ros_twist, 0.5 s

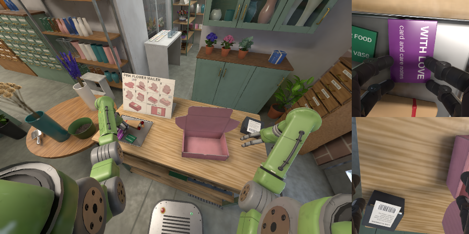R 441 -392 174, 18 0 -98, 0 100 0, 126, tips 19 -74 147, 18 74 146, -18 74 147, -18 -74 146. L 546 441 33, 0 0 -100, 15 99 0, 38, tips 18 25 145, 18 -30 146, -18 -30 146, -18 30 147. Base. Camera 111 8 728, 65 6 -76, 9 -100 0

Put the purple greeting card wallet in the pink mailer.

right_twist: {linear: {x: 0.000, y: 0.001, z: 0.000}, angular: {x: 0.00, y: 0.00, z: 0.00}}
right_gripper: {position: 0.126}
right_thumb: {thumb_x: 0.000, thumb_y: 0.000, thumb_z: 0.000}
right_index: {index_x: 0.000, index_y: 0.000, index_z: 0.000}
right_middle: {middle_x: 0.000, middle_y: 0.000, middle_z: 0.000}
right_ring: {ring_x: 0.000, ring_y: 0.000, ring_z: 0.000}
left_twist: {linear: {x: -0.001, y: 0.001, z: 0.083}, angular: {x: 0.00, y: 0.00, z: 0.00}}
left_gripper: {position: 0.024}
left_thumb: {thumb_x: 0.000, thumb_y: 0.000, thumb_z: 0.000}
left_index: {index_x: 0.000, index_y: 0.000, index_z: 0.000}
left_middle: {middle_x: 0.000, middle_y: 0.000, middle_z: 0.000}
left_ring: {ring_x: 0.000, ring_y: 0.000, ring_z: 0.000}
cmd_vel: {linear: {x: 0.000, y: 0.000}, angular: {z: 0.000}}
